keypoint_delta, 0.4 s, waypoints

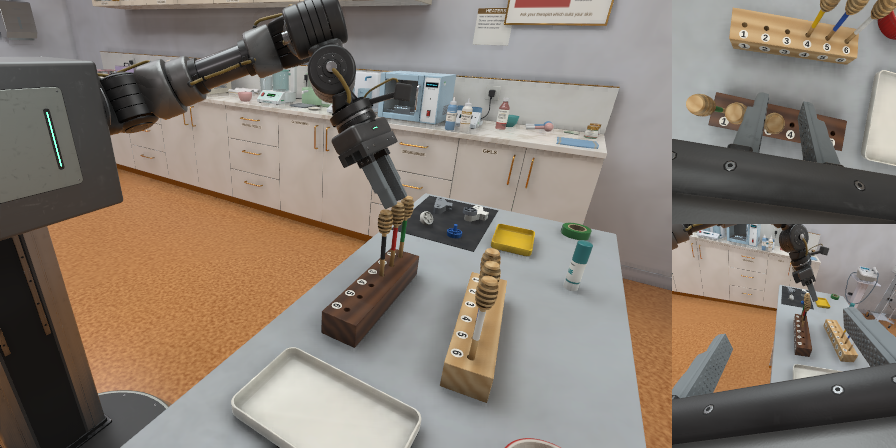R -266 66 244, 52 12 85, 80 -40 -44, 110. L 98 213 577, 49 82 -30, -52 0 -86, 31. Camera 1265, 1 42 91, 100 -3 0

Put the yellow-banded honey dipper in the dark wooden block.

R501500499 L583502395512499509503499513
